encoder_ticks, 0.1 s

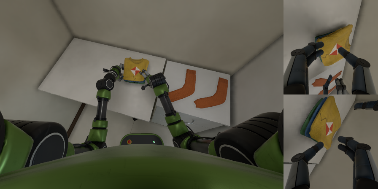R joints -22 -2 107 -6 -83 -19, 566 -18 920, 74 44 -51, 29 47 83, 36, tips 0 -27 145, 12 26 147, -12 26 147. L joints -3 -8 108 34 -30 143, 590 143 922, 55 -17 -82, 76 -30 58, 36, tips 0 27 146, 12 -26 147, -12 -26 146. Torso joints 675. Base. Camera 92 0 1657, 40 0 -91, 0 -100 0
1798,2029,3261,1976,1098,1834,36,0,-27,145,12,26,147,-12,26,147,2013,1962,3273,2434,1711,3676,36,0,27,146,12,-26,147,-12,-26,146,675,0,0,2048

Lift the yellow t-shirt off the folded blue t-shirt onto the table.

1829,2045,3265,1963,1123,1674,36,0,-27,146,12,27,147,-12,26,147,2014,1993,3275,2406,1676,3703,36,0,27,145,12,-26,147,-12,-26,146,675,0,0,2048
